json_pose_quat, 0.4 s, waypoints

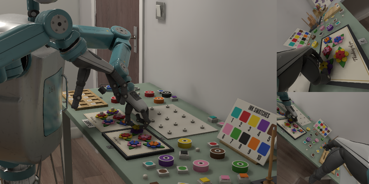R 361 -324 263, 0 0 -100, 86 50 0, 96, tips 15 -12 123, 21 106 124, 4 106 125. L 410 129 24, 0 0 -100, -87 49 0, 13, tips 17 -26 106, 17 -65 108, 6 -43 70. Base. Camera 562 -1302 564, -10 96 -27, 99 10 0
{"right": {"position": [0.361, -0.324, 0.263], "rotation": [0.001, 0.498, 0.867, 0.001], "gripper": 0.096, "thumb": [0.015, -0.012, 0.123], "index": [0.021, 0.106, 0.124], "middle": [0.004, 0.106, 0.125]}, "left": {"position": [0.410, 0.129, 0.024], "rotation": [0.001, 0.506, -0.863, -0.001], "gripper": 0.013, "thumb": [0.017, -0.026, 0.106], "index": [0.017, -0.065, 0.108], "middle": [0.006, -0.043, 0.070]}, "base": [0.000, 0.000, 0.000]}

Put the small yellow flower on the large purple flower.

{"left": {"position": [0.410, 0.129, 0.015], "gripper": 0.012}}
